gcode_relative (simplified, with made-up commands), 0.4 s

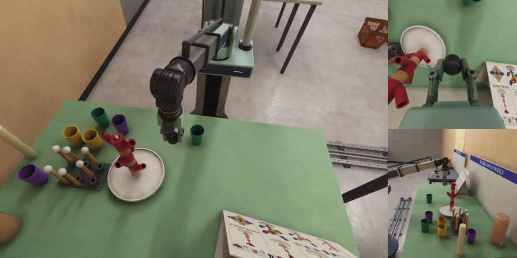R 772 -124 261, 2 -2 -100, -3 100 -2, 36. Base. Camera 1118 -15 815, -57 -6 -82, -13 99 2

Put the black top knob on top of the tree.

G91 G1 X21.6 Y-64.0 Z64.5 A-0.7 B-0.3 C14.8 S0.6
